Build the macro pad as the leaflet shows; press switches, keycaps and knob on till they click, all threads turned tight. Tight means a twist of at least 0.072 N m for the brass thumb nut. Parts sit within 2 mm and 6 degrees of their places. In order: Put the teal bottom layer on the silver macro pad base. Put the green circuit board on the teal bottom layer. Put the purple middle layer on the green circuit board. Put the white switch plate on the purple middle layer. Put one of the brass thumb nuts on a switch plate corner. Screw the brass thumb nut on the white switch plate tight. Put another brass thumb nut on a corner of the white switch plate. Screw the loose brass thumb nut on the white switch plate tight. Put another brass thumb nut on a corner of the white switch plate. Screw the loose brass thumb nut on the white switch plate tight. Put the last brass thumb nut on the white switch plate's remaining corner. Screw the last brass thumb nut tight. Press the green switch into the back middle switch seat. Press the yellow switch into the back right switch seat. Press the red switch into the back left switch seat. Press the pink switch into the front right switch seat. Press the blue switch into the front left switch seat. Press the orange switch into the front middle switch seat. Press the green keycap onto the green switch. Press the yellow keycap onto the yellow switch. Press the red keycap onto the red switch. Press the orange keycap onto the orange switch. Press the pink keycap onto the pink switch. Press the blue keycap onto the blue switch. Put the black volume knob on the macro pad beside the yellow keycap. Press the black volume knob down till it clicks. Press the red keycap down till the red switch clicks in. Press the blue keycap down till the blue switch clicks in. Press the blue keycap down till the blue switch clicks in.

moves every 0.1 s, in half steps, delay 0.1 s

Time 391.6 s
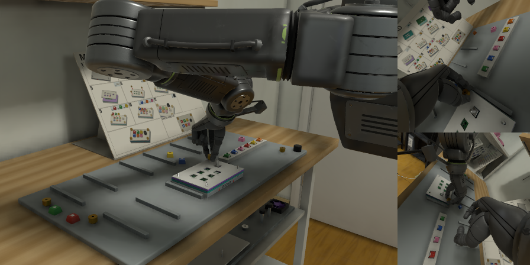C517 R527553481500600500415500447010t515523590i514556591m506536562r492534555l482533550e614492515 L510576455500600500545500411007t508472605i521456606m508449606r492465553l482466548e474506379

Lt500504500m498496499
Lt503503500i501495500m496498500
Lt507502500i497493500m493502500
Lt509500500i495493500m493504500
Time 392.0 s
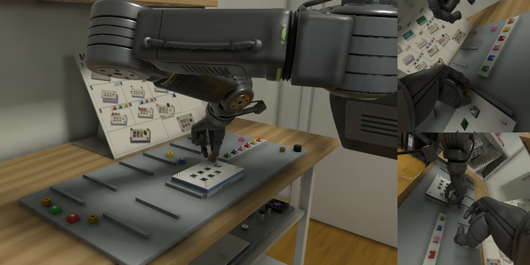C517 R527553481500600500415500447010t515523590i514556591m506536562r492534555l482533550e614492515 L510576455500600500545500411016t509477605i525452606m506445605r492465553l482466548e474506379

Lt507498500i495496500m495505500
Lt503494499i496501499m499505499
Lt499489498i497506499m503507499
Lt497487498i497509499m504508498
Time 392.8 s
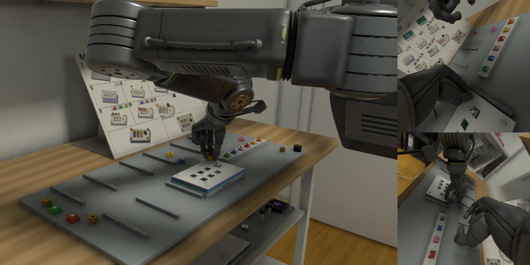C517 R527553481500600500415500448010t515523590i514556591m506536562r492534555l482533550e614492515 L510576455500600500545500411008t515472605i516452606m503452606r492465553l482466548e474506379

Li502507498m502504498
Lt496490497i501507498m502504497
Lt496489497i501507498m502504497
Li500507498
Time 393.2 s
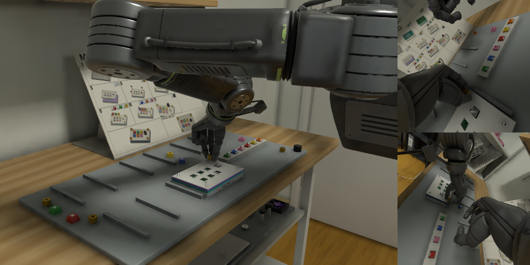C517 R527553481500600500415500447010t515523590i514556591m506536562r492534555l482533550e614492515 L510576455500600500545500411008t511473605i520454605m506450606r492465553l482466548e474506379

Lm501505498
Lt499500500i502500501m501499500
Lt499504500i505498501m499496500
Lt500504500i505497501m498496500
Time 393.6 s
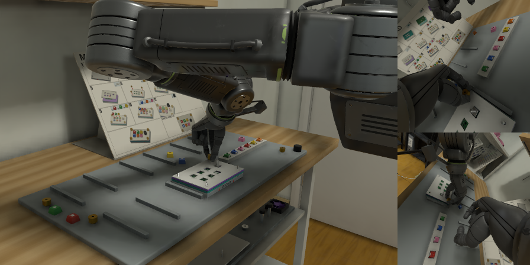C517 R527553481500600500415500447010t515523590i514556591m506536562r492534555l482533550e614492515 L510576455500600500545500411009t508473605i522456606m509448606r492465553l482466548e474506379

Lt502504500i502496500m496497500
Lt506502500i498494500m495501500
Lt508500500i495493500m493503500
Lt508499500i495494500m494504500
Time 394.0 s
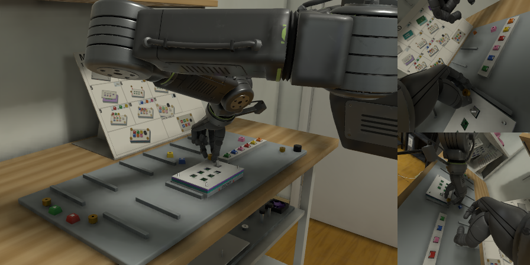C517 R527553481500600500415500447010t515523590i514556591m506536562r492534555l482533550e614492515 L510576455500600500545500411016t511477605i524451606m504446606r492465553l482466548e474506379

Lt504496499i496499499m497505499
Lt500491499i496504499m501507499
Lt498488497i497508498m504508497
Lt495490498i498509498m504506498
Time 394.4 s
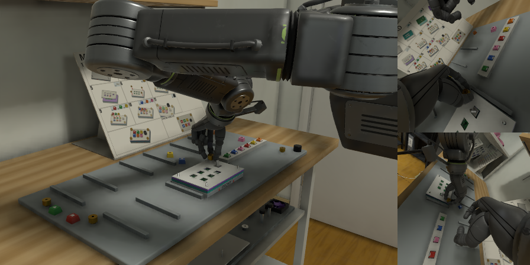C517 R527553481500600500415500447010t515523590i514556591m506536562r492534555l482533550e614492515 L510576455500600500545500411009t516472604i518450605m500452605r492465553l482466548e474506379

Lm503504499
Lm502503499
Lt496491497i500507498
Li501507498m502504498
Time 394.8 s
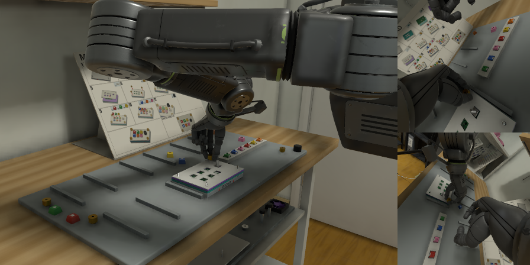C517 R527553481500600500415500448010t515523590i514556591m506536562r492534555l482533550e614492515 L510576455500600500545500411008t514472605i517452605m504452606r492465553l482466548e474506379

Lt496490497m502504498
Lt497489497i501507499m502504498
Li500507499m502504498
Li500507498
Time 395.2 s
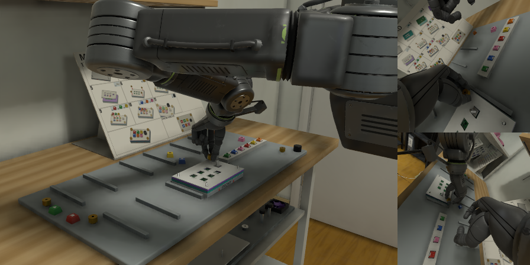C517 R527553481500600500415500448010t515523590i514556591m506536562r492534555l482533550e614492515 L510576455500600500545500411008t510473605i520454606m506450606r492465553l482466548e474506379

Lt499500500i502501500m502499499
Lt499502500i504499500m500497499
Lt499504500i505497500m499495499
Lt500503500i504497500m498497500
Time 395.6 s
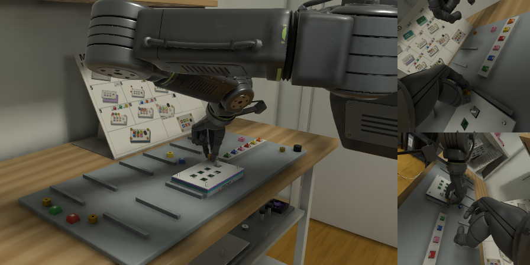C517 R527553481500600500415500447010t515523590i514556591m506536562r492534555l482533550e614492515 L510576455500600500545500411010t508474605i523455606m508448605r492465553l482466548e474506379

Lt504503500i500495500m495499500
Lt508501500i496494500m493503500
Lt509500500i494494500m493504500
Lt506497500i495497500m496505500
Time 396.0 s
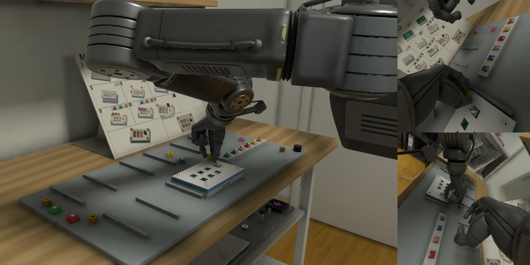C517 R527553481500600500415500447010t515523590i514556591m506536562r492534555l482533550e614492515 L510576455500600500545500411017t513477605i523450606m502447605r492465553l482466548e474506379

Lt502493499i496502500m500506500
Lt498489498i497507499m503508499
Lt497488497i498509498m504508498
Lt495492498i499508498m503504498
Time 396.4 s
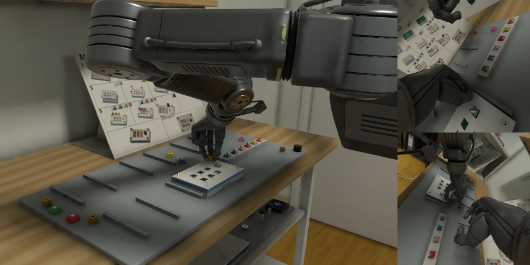C517 R527553481500600500415500447010t515523590i514556591m506536562r492534555l482533550e614492515 L510576455500600500545500411008t516472604i517451606m501453606r492465553l482466548e474506379

Lt495492498
Li500507498m502503498
Lt496491497i501507498
Lt496490497i501507498m502504498
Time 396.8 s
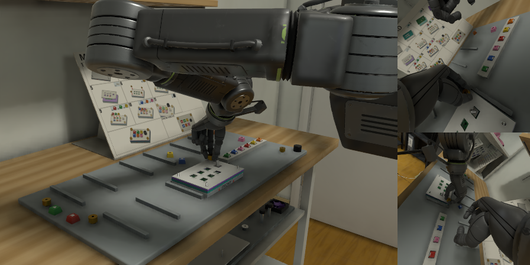C517 R527553481500600500415500448010t515523590i514556591m506536562r492534555l482533550e614492515 L510576455500600500545500411008t513472605i517452606m504451606r492465553l482466548e474506379

Lm502504498
Lt497489497i500507498m502504497
Li500507498m502505497
hold
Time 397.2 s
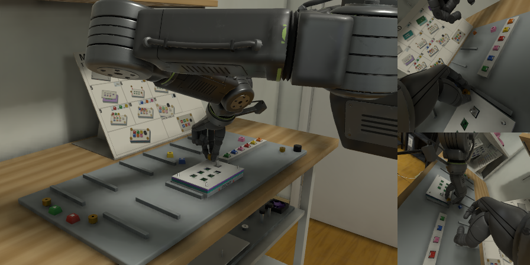C517 R527553481500600500415500448010t515523590i514556591m506536562r492534555l482533550e614492515 L510576455500600500545500411008t509473605i520455605m507450606r492465553l482466548e474506379

Lt499501500i503500501m501498500
Lt499504500i505498501m499495500
Lt500504500i505497500
Lt503503500i502496500m496498500
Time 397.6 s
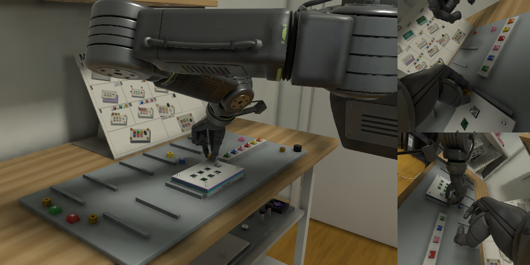C517 R527553481500600500415500447010t515523590i514556591m506536562r492534555l482533550e614492515 L510576455500600500545500411012t508475605i524455606m508446606r492465553l482466548e474506379

Lt506502500i498494500m494502500
Lt509500500i495493500m492504500
Lt507498500i494495500m495505500
Lt504495499i496499499m498505499
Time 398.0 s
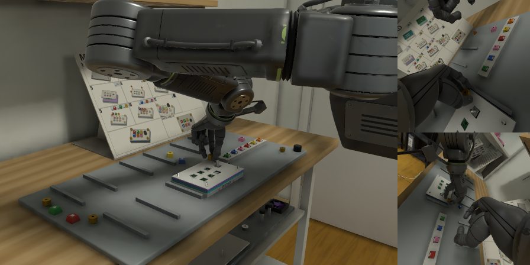C517 R527553481500600500415500447010t515523590i514556591m506536562r492534555l482533550e614492515 L510576455500600500545500411016t515477605i522449606m501448606r492465553l482466548e474506379

Lt500491498i497505499m502507498
Lt498488498i497509499m504508498
Lt495491498i498509498m503505499
Li499507498m502503499
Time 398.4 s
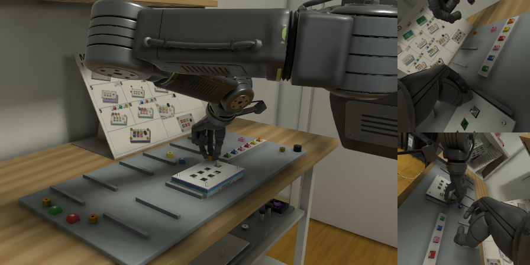C517 R527553481500600500415500447010t515523590i514556591m506536562r492534555l482533550e614492515 L510576455500600500545500411007t516471604i517451606m502453605r492465553l482466548e474506379

Li500507498
Lt496491497i501507498m502503498
Lt496490497m503503498
Lt496490497i501507498
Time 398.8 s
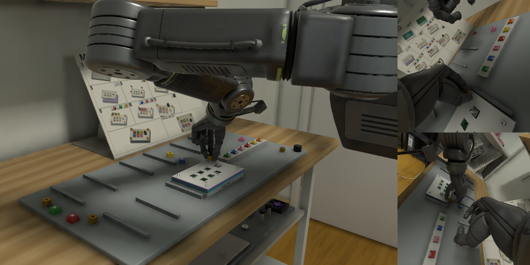C517 R527553481500600500415500448010t515523590i514556591m506536562r492534555l482533550e614492515 L510576455500600500545500411008t514472605i518453606m504451606r492465553l482466548e474506379

Li500508498m503504498
Lt497489497
hold
Lt499500500i502500500m501499499
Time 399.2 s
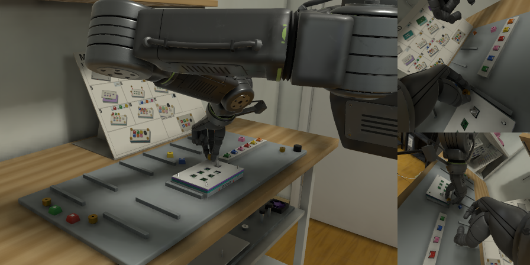C517 R527553481500600500415500448010t515523590i514556591m506536562r492534555l482533550e614492515 L510576455500600500545500411008t509473605i520455606m508450606r492465553l482466548e474506379

Lt499503500i505498501m500496500
Lt499504500i506498501m499495500
Lt501503500i504497500m497497500
Lt505502500i499496500m495500500
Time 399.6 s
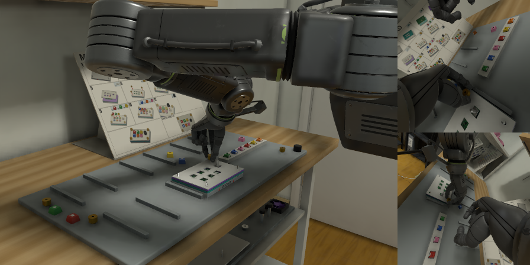C517 R526553481500600500415500447010t515523590i514556591m506536562r492534555l482533550e614492515 L510576455500600500545500411014t508476605i525454606m508445606r492465553l482466548e474506379

Lt508501500i496493500m493503500
Lt509500500i494493500m494505500
Lt505497499i495497499m496505499
Lt501492499i496503499m500506499
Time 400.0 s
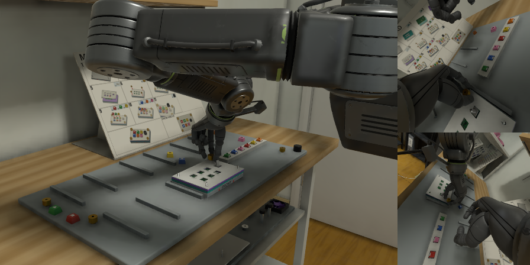C517 R527553481500600500415500447010t515523590i514556591m506536562r492534555l482533550e614492515 L510576455500600500545500411017t516477605i520447606m500448606r492465553l482466548e474506379

Lt498488498i497508498m503508498
Lt497488498i498509499m504508498
Lt495492498i499508498m503504499
hold
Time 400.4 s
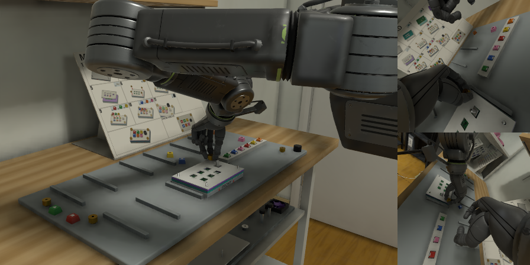C517 R527553481500600500415500447010t515523590i514556591m506536562r492534555l482533550e614492515 L510576455500600500545500411007t516471605i517451606m502453605r492465553l482466548e474506379

Lt495491497i500507498m502503498
Li501507498m502503498
Lt496490497m502503498
Li501508499m502504498
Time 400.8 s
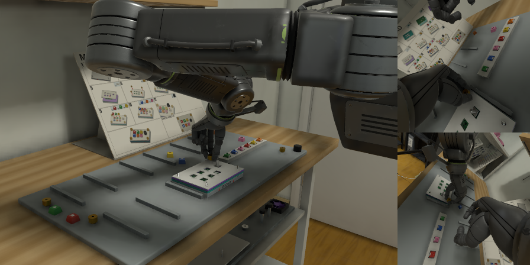C517 R527553481500600500415500448010t515523590i514556591m506536562r492534555l482533550e614492515 L510576455500600500545500411008t513472605i518453605m505451606r492465553l482466548e474506379

Lt497489497m502504498
Lm502505498
Li499507498
Lt499502500i504499500m501498500
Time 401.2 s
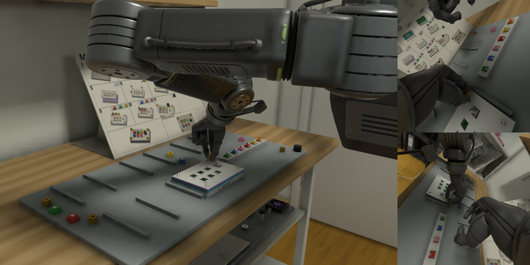C517 R527553481500600500415500448010t515523590i514556591m506536562r492534555l482533550e614492515 L510576455500600500545500411008t508472605i520456606m508449606r492465553l482466548e474506379

Lt499504500i506497500m499495500
Lt500504500m498496499
Lt503503500i501495500m496498500
Lt507502500i497494500m494502500
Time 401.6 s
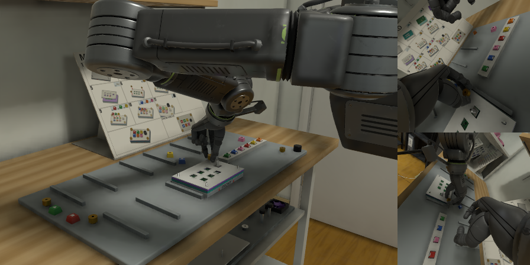C517 R526553481500600500415500447010t515523590i514556591m506536562r492534555l482533550e614492515 L510576455500600500545500411014t507476605i525454606m507445605r492465553l482466548e474506379

Lt509500500i495493500m493504500
Lt507498500i495496500m495505500
Lt503494499i496501499m499505499
Lt499489498i496506498m502507498
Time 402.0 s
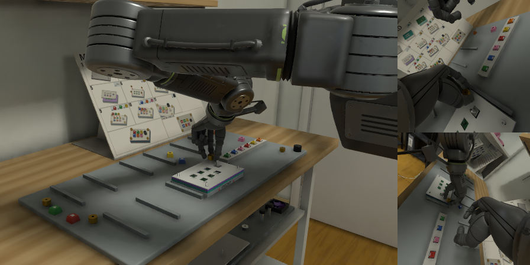C517 R527553481500600500415500447010t515523590i514556591m506536562r492534555l482533550e614492515 L510576455500600500545500411015t516476605i520447606m500449606r492465553l482466548e474506379

Lt498487497i497509498m504508497
Lt495491498i499508499m503505499
Lm502503499
Lm502503498
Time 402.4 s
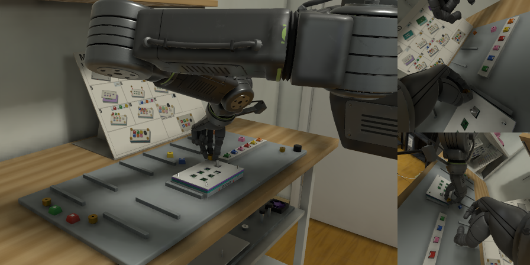C517 R527553481500600500415500448010t515523590i514556591m506536562r492534555l482533550e614492515 L510576455500600500545500411008t515472605i517451606m503452606r492465553l482466548e474506379

Lt496491497i500507498
Lt496490497i501507498m502504498
Li501507498m502504498
Lt497489497i501507498m502504498
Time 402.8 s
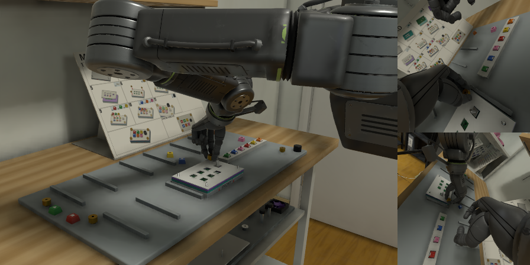C517 R527553481500600500415500448010t515523590i514556591m506536562r492534555l482533550e614492515 L510576455500600500545500411008t512473605i519454606m505450606r492465553l482466548e474506379

Li500507498m502504498
hold
Lt499501500i502500501m501499500
Lt499504500i505498501m499496500
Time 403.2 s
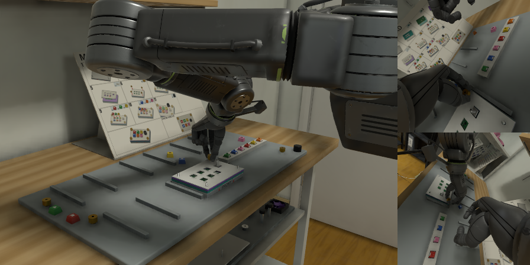C517 R527553481500600500415500447010t515523590i514556591m506536562r492534555l482533550e614492515 L510576455500600500545500411007t508472605i521456605m508449606r492465553l482466548e474506379

Li505497500m499495500
Lt502503500i502496500m497497500
Lt506502500i499493500m495500500
Lt509501500i496491500m493504500
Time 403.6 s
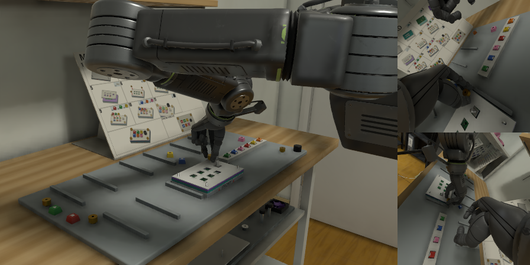C517 R527553481500600500415500447010t515523590i514556591m506536562r492534555l482533550e614492515 L510576455500600500545500411014t508476605i524455606m506445606r492465553l482466548e474506379

Lt508499500i495492499m494505500
Lt504496499i496497499m497505499
Lt500491499i497504499m501506499
Lt498488498i497508499m503508498
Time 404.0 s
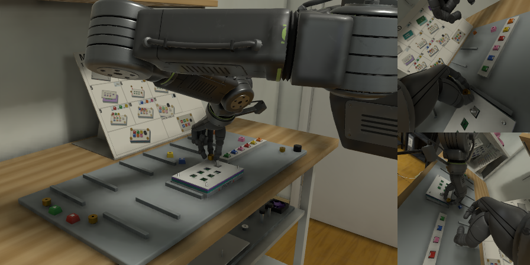C517 R527553481500600500415500447010t515523590i514556591m506536562r492534555l482533550e614492515 L510576455500600500545500411014t517475604i519447606m500450605r492465553l482466548e474506379

Lt495490498i498509498m504506498
hold
Li500507498m502503499
Lt496491497i501507498m502504498
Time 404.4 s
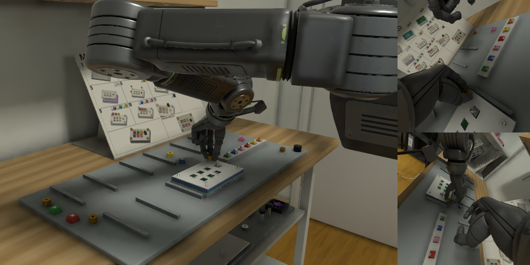C517 R527553481500600500415500448010t515523590i514556591m506536562r492534555l482533550e614492515 L510576455500600500545500411008t515472605i517452605m503452606r492465553l482466548e474506379

Li501507498m502504498
Lt496490497i501507498
Lt496489497i500507499m502504498
Li500508499
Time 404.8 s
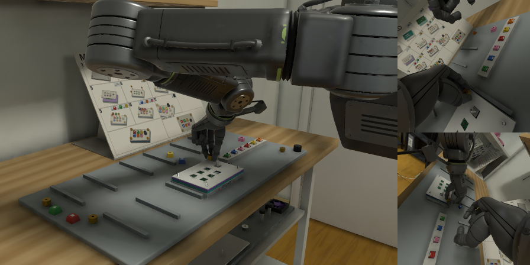C517 R527553481500600500415500447010t515523590i514556591m506536562r492534555l482533550e614492515 L510576455500600500545500411008t512473605i519454605m506450606r492465553l482466548e474506379

Li500507498m502505497
Lt501489497i500505498m500506497
Lt501494498i501502499m500502498
Lt500502499i504498500m499497499
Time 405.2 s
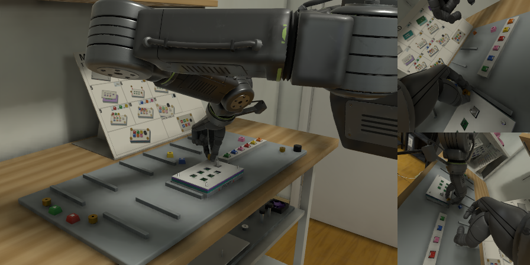C517 R527553481500600500415500448010t515523590i514556591m506536562r492534555l482533550e614492515 L510576455500600500545500411007t508472605i521457605m509449606r492465553l482466548e474506379

Lt499504500i505497501m499495500
Lt500504500i504496500m498496500
Lt502503500i501496500m497498500
Lt504502500i499496500m496501500
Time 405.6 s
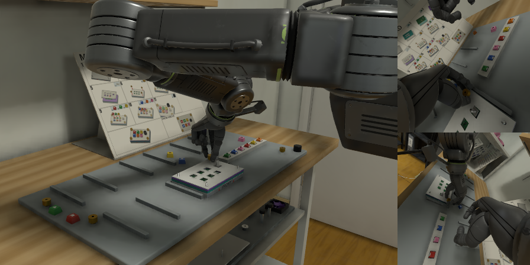C517 R527553481500600500415500447010t515523590i514556591m506536562r492534555l482533550e614492515 L510576455500600500545500411015t508476604i526454606m507445605r492465553l482466548e474506379

Lt504501500i498496500m496502500
Lt499500500i500499500m501500500
Lt501500500i498495500m502498500r500501501l500501501
Lt501500500i497494500m502498500r500501502
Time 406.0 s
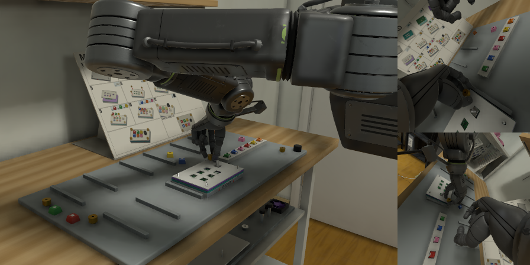C517 R527553481500600500415500447010t515523590i514556591m506536562r492534555l482533550e614492515 L510576455500600500545500411017t510477604i524450606m505446605r492465553l482466548e474506379

hold
hold
L501498496t501500500i498499500l500500501
L499498496
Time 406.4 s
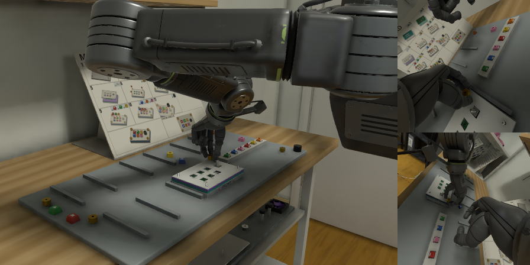C517 R527553481500600500415500448010t515523590i514556591m506536562r492534555l482533550e614492515 L510576455500600500545500411021t512477604i521444606m506444605r492466555l482467549e474506379

hold
hold
hold
Lt500497500i500505500m500504500
Lt500495500i500506500m500505500
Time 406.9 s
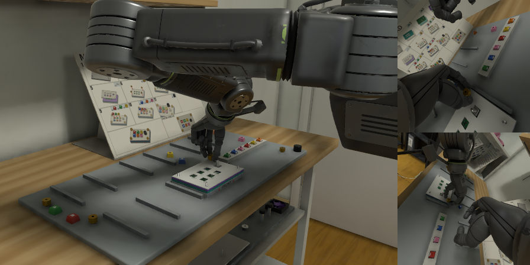C517 R527553481500600500415500447010t515523590i514556591m506536562r492534555l482533550e614492515 L510576454500600500545500411021t513477604i520444606m506444605r492466555l482467550e473506379

Li500506500m500505500
Lt500496500i500507500m500506500
Lt500501500i500507500m500505500
Lt500498499i500503499m500501499
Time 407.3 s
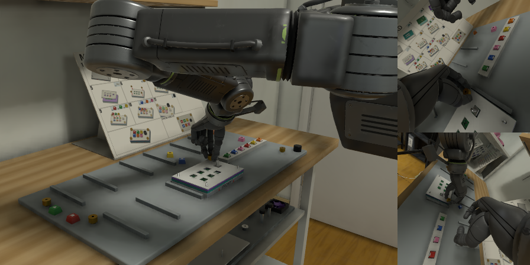C517 R527553481500600500415500447010t515523590i514556591m506536562r492534555l482533550e614492515 L510576454500600500545500411011t513474605i520451606m506450606r492466555l482467550e473506379

Lt500493498i499503498m499502498r500500499l501500499
Lt501488497i499504498m499503498r500500497l501500498
Lt501491498
Lt500494498i499504498m500503499l500500498
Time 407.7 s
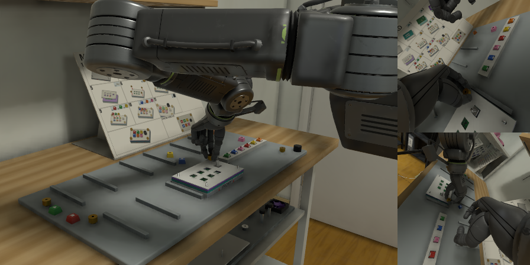C517 R527553481500600500415500447010t515523590i514556591m506536562r492534555l482533550e614492515 L510576454500600500545500411010t513473604i520451606m505450605r492466554l482467549e473506379

Li499504498r500500498l500500498
Lr500500498
Lr500500498l500500498
hold
hold
hold
Lr500499499l500499499
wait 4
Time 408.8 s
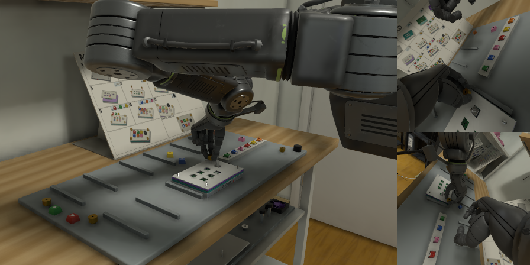C517 R527553481500600500415500447010t515523590i514556591m506536562r492534555l482533550e614492515 L510576454500600500545500411010t513473604i520451605m505450605r492465550l482466545e473506379

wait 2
Lt500492498m500504499r500500501
Lt500502500i502498500m498498500l500500501
Lt500505500i503496500m497496500r500500502l500500502
Lt502504500i502496500m497497500r500500502
Lt503503500i499496500m497499500r500500502l500500502
Lt505500500i497497500m496502500r500500502
Li497498500
